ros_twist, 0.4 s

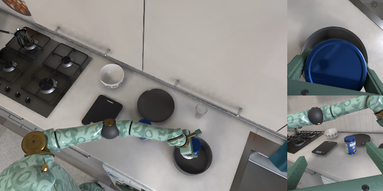R 389 -146 313, 18 98 -11, 98 -18 1, 110. L 740 79 188, 54 -13 -83, -23 -97 0, 84. Camera 380 -177 1411, 15 43 -89, 96 -30 2

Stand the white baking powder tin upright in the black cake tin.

right_twist: {linear: {x: 0.000, y: 0.000, z: 0.000}, angular: {x: 0.00, y: 0.00, z: 0.00}}
right_gripper: {position: 0.110}
left_twist: {linear: {x: 0.003, y: -0.022, z: -0.002}, angular: {x: 0.00, y: 0.01, z: -0.03}}
left_gripper: {position: 0.075}
